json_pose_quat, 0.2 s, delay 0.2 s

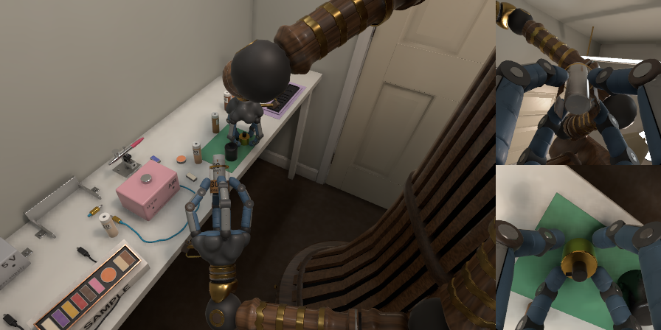R 492 -361 802, -2 1 -100, 55 83 0, 51, tips 0 -35 179, 35 0 178, 0 36 178, -35 1 178. L 502 49 1008, 17 -80 57, 95 30 14, 38, tips 0 28 178, 29 0 178, 0 -29 178, -28 0 178. Base. Camera 395 495 1548, 6 -69 -72, -99 -12 3
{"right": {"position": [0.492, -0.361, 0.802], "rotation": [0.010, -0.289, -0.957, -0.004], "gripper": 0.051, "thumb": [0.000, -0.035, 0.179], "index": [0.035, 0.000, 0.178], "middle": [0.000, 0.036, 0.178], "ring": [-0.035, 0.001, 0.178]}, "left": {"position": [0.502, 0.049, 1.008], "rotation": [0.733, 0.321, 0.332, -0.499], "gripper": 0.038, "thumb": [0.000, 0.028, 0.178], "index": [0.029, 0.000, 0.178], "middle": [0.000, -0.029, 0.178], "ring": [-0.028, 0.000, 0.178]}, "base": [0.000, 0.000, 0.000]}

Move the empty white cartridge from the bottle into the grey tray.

{"right": {"position": [0.492, -0.360, 0.848], "rotation": [0.011, -0.289, -0.957, -0.006], "gripper": 0.050, "index": [0.036, 0.000, 0.179], "middle": [0.000, 0.035, 0.178], "ring": [-0.034, 0.001, 0.178]}, "left": {"position": [0.502, 0.049, 1.009], "rotation": [0.733, 0.320, 0.332, -0.500], "gripper": 0.023, "thumb": [-0.004, 0.002, 0.163], "index": [-0.010, 0.000, 0.153], "middle": [0.001, 0.012, 0.150], "ring": [0.011, -0.001, 0.153]}}
